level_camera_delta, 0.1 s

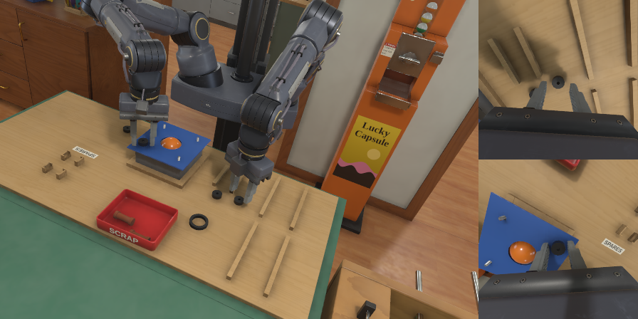R -146 543 759, 0 100 0, -97 0 -22, 33. L 113 582 659, 0 100 0, 68 0 -73, 41. Base. Camera 634, 11 59 80, 98 -18 0

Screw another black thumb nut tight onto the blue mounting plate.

R500500500500489500467
